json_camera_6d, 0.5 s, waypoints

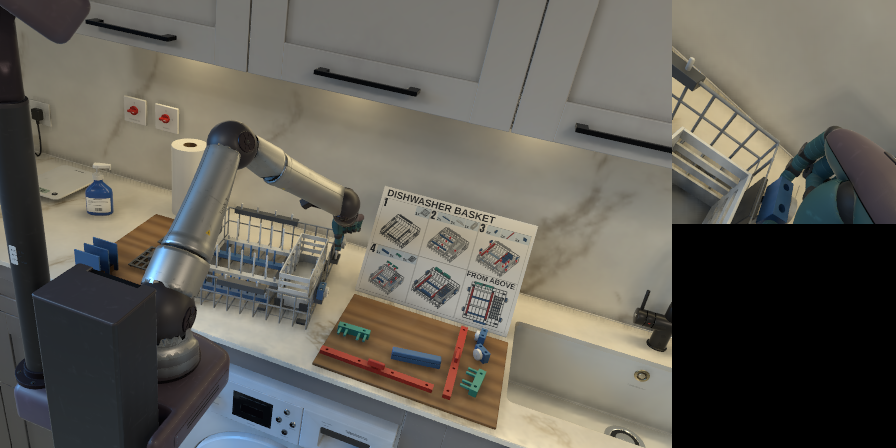R 11 46 1595, -9 79 61, 20 -58 79, 22, tips 14 21 124, 15 71 125, 6 45 63, -10 42 56, -22 42 51. Base. Camera 900, 13 -87 -47
{"arm": {"position": [0.011, 0.046, 1.595], "rotation": [-0.975, -0.192, 0.108, 0.202, -0.585, 0.786], "gripper": 0.022, "thumb": [0.014, 0.021, 0.124], "index": [0.015, 0.071, 0.125], "middle": [0.006, 0.045, 0.063], "ring": [-0.010, 0.042, 0.056], "little": [-0.022, 0.042, 0.051]}, "base": [0.000, 0.000, 0.000]}

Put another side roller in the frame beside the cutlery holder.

{"arm": {"position": [0.012, 0.047, 1.595], "rotation": [-0.975, -0.193, 0.110, 0.204, -0.585, 0.785], "gripper": 0.007, "thumb": [0.015, 0.035, 0.121], "index": [0.016, 0.059, 0.122], "middle": [0.006, 0.045, 0.063], "ring": [-0.011, 0.042, 0.056], "little": [-0.022, 0.042, 0.050]}, "base": [0.000, 0.000, 0.000]}
